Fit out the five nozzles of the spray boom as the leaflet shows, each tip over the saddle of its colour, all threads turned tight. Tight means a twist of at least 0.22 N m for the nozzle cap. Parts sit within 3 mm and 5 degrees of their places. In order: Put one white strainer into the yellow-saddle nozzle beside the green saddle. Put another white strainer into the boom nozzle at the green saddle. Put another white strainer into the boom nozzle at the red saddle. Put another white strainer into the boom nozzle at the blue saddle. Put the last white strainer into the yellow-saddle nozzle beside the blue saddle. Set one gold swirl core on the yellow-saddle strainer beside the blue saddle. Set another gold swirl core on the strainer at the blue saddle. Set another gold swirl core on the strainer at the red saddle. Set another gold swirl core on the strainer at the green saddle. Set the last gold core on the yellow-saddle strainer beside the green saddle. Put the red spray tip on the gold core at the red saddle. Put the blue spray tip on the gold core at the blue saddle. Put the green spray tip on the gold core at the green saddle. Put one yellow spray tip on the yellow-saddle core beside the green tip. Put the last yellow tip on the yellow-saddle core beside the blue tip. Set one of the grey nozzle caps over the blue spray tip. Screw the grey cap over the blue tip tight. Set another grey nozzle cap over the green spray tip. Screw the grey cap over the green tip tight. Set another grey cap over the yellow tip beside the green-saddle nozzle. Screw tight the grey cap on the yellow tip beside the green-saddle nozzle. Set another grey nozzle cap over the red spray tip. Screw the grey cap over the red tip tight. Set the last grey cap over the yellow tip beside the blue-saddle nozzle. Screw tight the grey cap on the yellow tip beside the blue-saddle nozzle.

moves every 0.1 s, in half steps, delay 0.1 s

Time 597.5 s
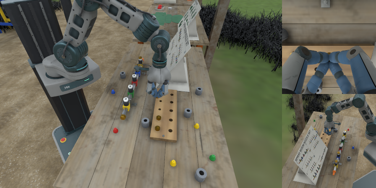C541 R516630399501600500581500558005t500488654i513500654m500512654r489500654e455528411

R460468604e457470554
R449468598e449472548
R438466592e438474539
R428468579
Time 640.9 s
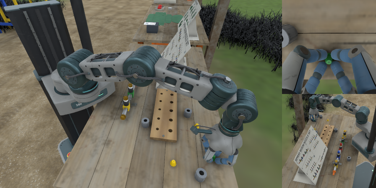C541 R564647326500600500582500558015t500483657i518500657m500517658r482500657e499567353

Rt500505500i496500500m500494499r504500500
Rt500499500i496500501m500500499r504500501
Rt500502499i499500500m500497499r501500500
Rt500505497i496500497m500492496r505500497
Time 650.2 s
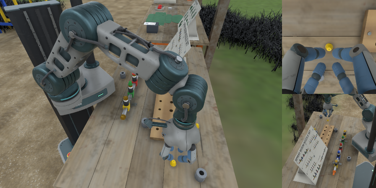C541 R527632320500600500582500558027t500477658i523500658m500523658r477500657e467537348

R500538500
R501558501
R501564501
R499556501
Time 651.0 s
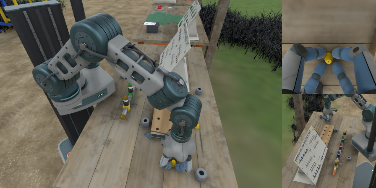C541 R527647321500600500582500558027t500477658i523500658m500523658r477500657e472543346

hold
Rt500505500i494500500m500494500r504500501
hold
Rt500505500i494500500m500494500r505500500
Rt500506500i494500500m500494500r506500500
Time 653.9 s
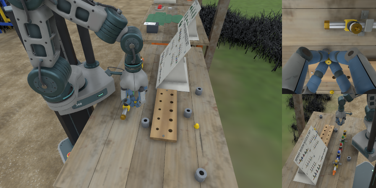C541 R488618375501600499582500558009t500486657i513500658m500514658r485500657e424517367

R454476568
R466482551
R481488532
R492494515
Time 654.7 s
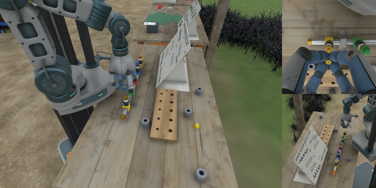C541 R478613389500600500582500558009t500486657i513500658m500514658r485500657e418517365

R500536500
R500544500
R500542500
R500532500
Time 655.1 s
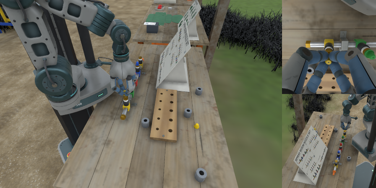C541 R478621389500600500582500558009t500486657i513500658m500514658r485500657e422517367

R500522500
hold
hold
hold
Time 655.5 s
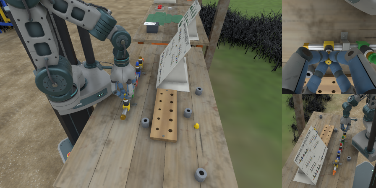C541 R478624389500600500582500558009t500486657i513500658m500514658r485500657e424517367

hold
Rt500506497i490500495m500490495r509500496
Rt500502499i497500498m500497498r503500498
Rt500499500i501500500m500501500r499500500
Rt500497500i503500500m500503500r497500500
Rt500495500i505500500m500505500r495500500
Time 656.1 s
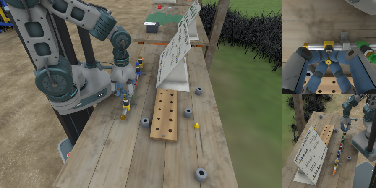C541 R478624389500600500582500558012t500484658i515500658m500515658r484500658e424517367

R500502500t500492500i509500500m500509500r492500500
Rt500494500i507500500m500507500r495500500
Rt500497500m500504500
R500496500
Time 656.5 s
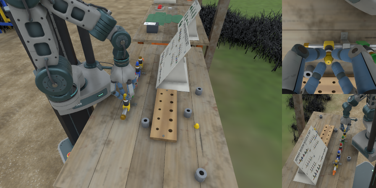C541 R478624389500600500582500558027t500477658i522500658m500523658r477500658e424517368

R500482500
R504466499
R520454492500498500500
R544454486
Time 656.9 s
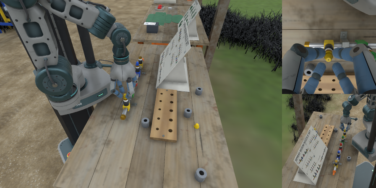C541 R479620388500600500581500558028t500477658i523500658m500523658r477500658e422517367

R571476477500498500500
R590502470500496500500
R599520467
R600524469499496499500e592522510
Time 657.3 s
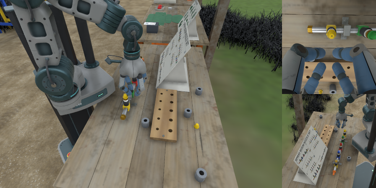C541 R494616383500600501580500560028t500477658i523500658m500523658r477500658e435518370

R600524469
R599524467499496499500
R601524468
R601526468499496499500
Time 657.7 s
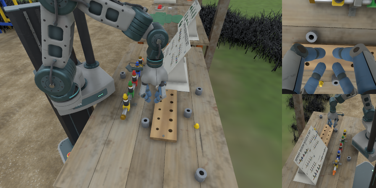C541 R515621377499600500579501562028t500477658i523500658m500523658r477500658e454524370

R599524467
R599524467500498497500
R600524469500498497500
R599524467500496497500
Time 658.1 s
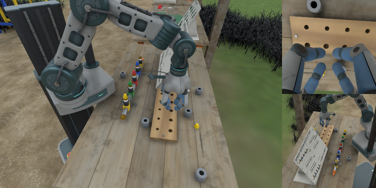C541 R536626370499600500577500563028t500477658i523500658m500523658r477500658e473532370

R596524470
R590522473499496499500
R571518479
R549512484
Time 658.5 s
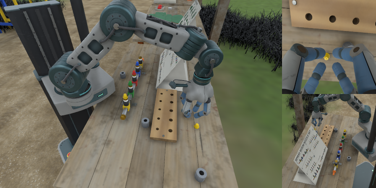C541 R554630364499600500576500565028t500477658i523500658m500523658r477500658e488543369

R524506491
R509502497
hold
hold
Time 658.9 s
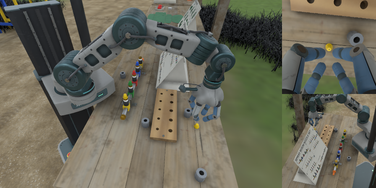C541 R559632363500600500576500566028t500477658i523500658m500523658r477500658e491545370

hold
R500518500
R500538500
R500558500
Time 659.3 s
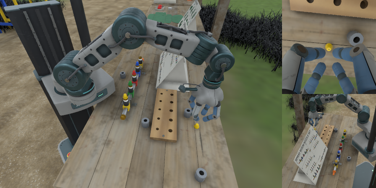C541 R559633363500600500576500565028t500477658i523500658m500523658r477500658e491545369

R500564500e511530495
R500556500
R500538500
R500518500
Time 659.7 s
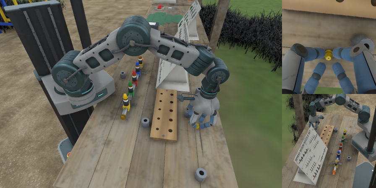C541 R559645363500600500576500566028t500477658i523500658m500523658r477500658e493551369

hold
R500500500
hold
hold
Rt500505500i494500500m500494500r505500500
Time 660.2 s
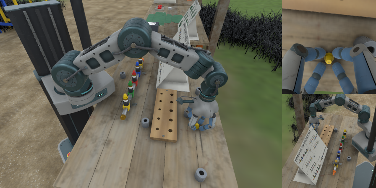C541 R559647363500600500576500565028t500477658i523500658m500523658r477500658e494552369

hold
Rt500505500i494500500m500494500r505500500
Rt500505500i494500500m500494500r506500500
Rt500505500i494500500m500494500r505500500
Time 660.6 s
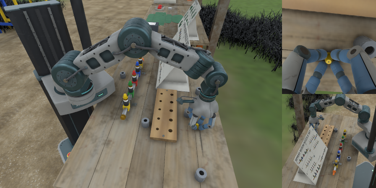C541 R559647363500600500576500566015t500483658i517500658m500517658r483500658e494552369

Rt500505500i494500500m500494500r506500500
Rt500502499i497500498m500497498r503500498
Rt500504497i493500495m500492495r507500496
Rt500507496i488500493m500488493r512500493
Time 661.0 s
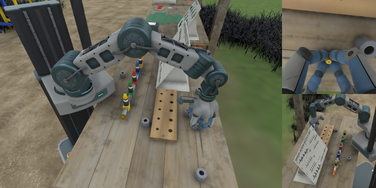C541 R559647363500600500576500565011t500485658i515500658m500515659r485500658e494552369

Rt500508496i487500493m500487493r513500493
R500492500
R500478500
R491460508r512500494
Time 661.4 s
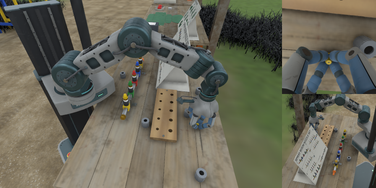C541 R559645363500600500576500565009t500485657i514500657m500514658r486500657e494551369

R477444522
R458442540
R438450556
R426462567
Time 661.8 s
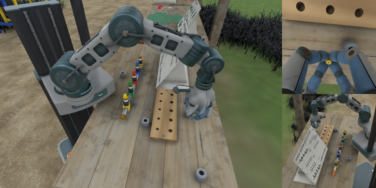C541 R551634370500600500576500566009t500485657i514500657m500514658r486500657e485541372

R421472574
R421478577
R419480577
R419480577
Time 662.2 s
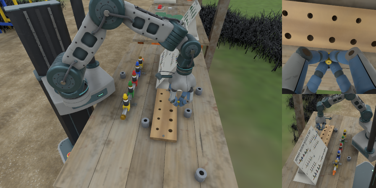C541 R535629386501600500576500565009t500486657i514500657m500514658r486500657e471530377

R421482580
R427482583
R431480587
R437478590e463488522
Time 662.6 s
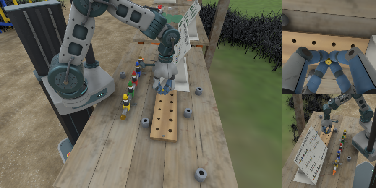C541 R519625402501600500576500565009t500486657i514500657m500514658r486500657e460524381

R442478593
R448480596
R455480601
R464478605
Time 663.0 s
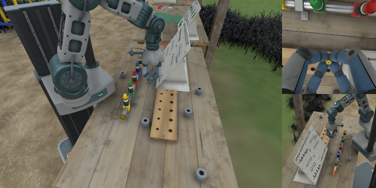C541 R508621422500600500576500565009t500486657i514500657m500514658r486500657e455522387

R471476607
R480478607
R486478607
R490478609
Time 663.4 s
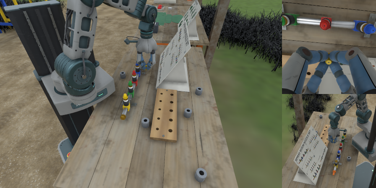C541 R503616444500600500576500565009t500486657i514500657m500514658r486500657e457523396

R493478609
R491482610
R488486610
R483492607
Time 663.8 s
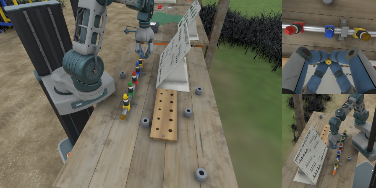C541 R501612467500600500576501565009t500486657i514500657m500514658r486500657e463525410

R479500603
R475506587
R477510563
R485508536
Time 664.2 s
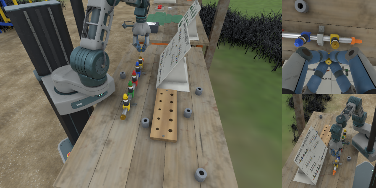C541 R496613485500600499576501565009t500486657i514500657m500514658r486500657e465529423

hold
R499502501
R499500499
hold
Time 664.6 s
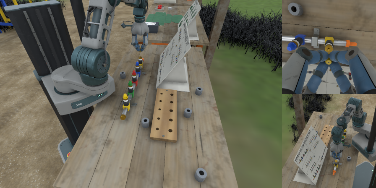C541 R495614487500600500576500565009t500486657i514500657m500514658r486500657e465529425

R500502500
R500520500
R499538499
R499544499
R500538500
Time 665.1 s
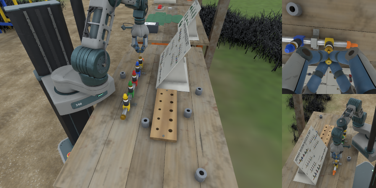C541 R495619487500600500576500566009t500486657i514500657m500514658r486500657e466530426

R501530499
R500520500
R500510500
Re494508497
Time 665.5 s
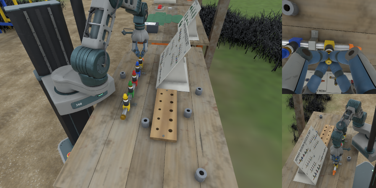C541 R495624487500600500576500565009t500486657i514500657m500514658r486500657e466532427

hold
hold
hold
Rt500504498i494500497m500494497r506500497
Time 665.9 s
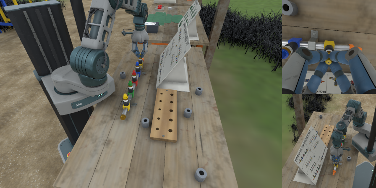C541 R495624487500600500576500565009t500485657i514500657m500514658r486500657e466532427

Rt500501500i501500500m500501500r500500501
Rt500498500i502500500m500502500r498500500
Rt500496500i504500500m500504500r496500500
Rt500489499i510500499m500511499r489500499
Rt500484500i516500500m500516500r483500500
Rt500488500i513500500m500513500r487500500
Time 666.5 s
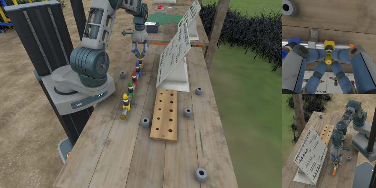C541 R495624487500600500576500565031t500474657i524500657m500524657r475500657e466532427

Rr493500500
hold
hold
R500490500
R500474500
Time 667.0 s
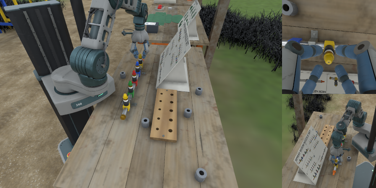C541 R495624487500600500576500565044t500468657i532500657m500532658r469500657e466532427

R493456493
R481444482500502500500
R461458468499504499500
R441492449499506499500
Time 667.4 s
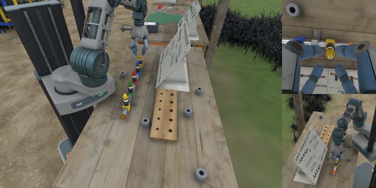C541 R492615485500600500576500565044t500468657i532500657m500532658r468500657e462528421

R428524438500508500500
R425540436500508500500
R430546440500506500500
R434546444499506501500
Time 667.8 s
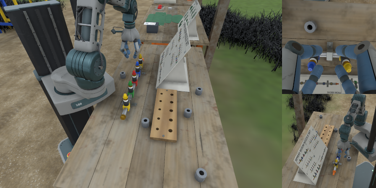C541 R480619474501600500579499561044t500468657i532500657m500532658r468500657e456524412

R443538452500506503500
R457528463
R474516478e483502485
R489506491
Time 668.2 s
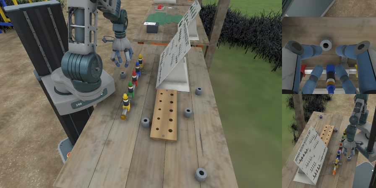C541 R468628463500600500581500558044t500468657i532500657m500532658r468500657e450523405

R497500497
hold
hold
R500520500
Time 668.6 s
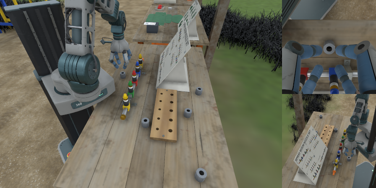C541 R467628463500600500581500558044t500468657i532500657m500532658r468500657e449523405

R500542500
R500562500
R500568500
R500558500
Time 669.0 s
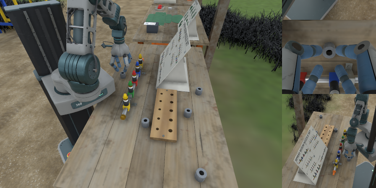C541 R467637463500600500581500558044t500468657i532500657m500532658r468500657e451526411

R500540500
R500520500
hold
hold
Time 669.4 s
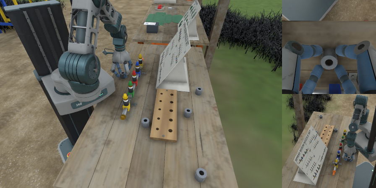C541 R467645463500600500581500558044t500468657i532500657m500532658r468500657e452528414

hold
Rt500504500i495500500m500495500r505500500
hold
Rt500504500i495500500m500495500r505500500
Rt500504500i495500500m500494500r505500500
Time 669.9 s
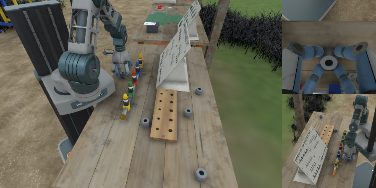C541 R467645463500600500581500558036t500472657i527500657m500527658r473500657e452528414

Rt500504500i495500500m500495500r505500500
Rt500504500i495500500m500494500r505500500
Rt500502499i496500498m500496498r504500498
Rt500507497i488500494m500488494r512500494
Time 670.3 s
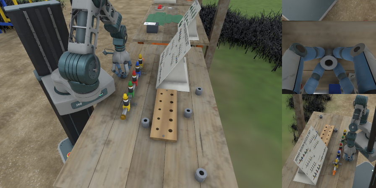C541 R467644463500600500581500558030t500475658i525500658m500524658r475500658e452528414

Rt500512494i481500490m500480490r520500490
Rt500513494i479500489m500479489r521500489
R500492500500498500500i480500490
R500478500500492500500
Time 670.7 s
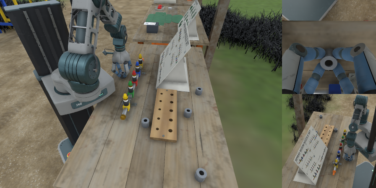C541 R467644463500600500581500559028t500476656i523500657m500523657r477500657e452528414

R503456500500478500500
R511436500500458500500
R524418499500440500500
R537410498500430500500
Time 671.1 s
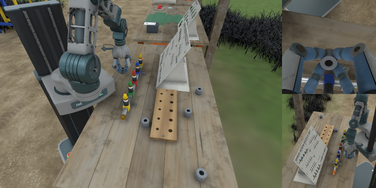C541 R470632463500600501562500578028t500476656i523500657m500523657r477500657e451524407

R545406498500424500500
R552408500499422499500
R558414500497424500500
R565424499497428500500
